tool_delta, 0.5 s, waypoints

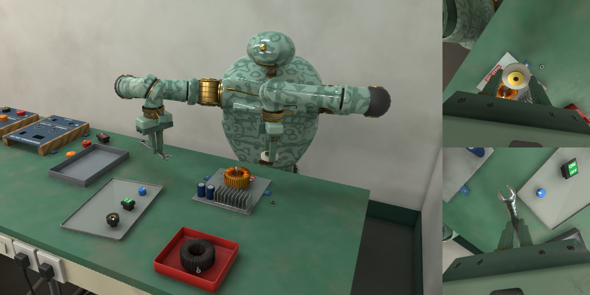R -213 563 1098, 0 100 0, -76 0 -65, 13. L 160 564 1071, 0 100 0, 10 0 -100, 55. Base. Camera 694, 0 45 89, 100 0 0

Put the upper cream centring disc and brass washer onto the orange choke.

R500500500500500500487 L443485513500499500490
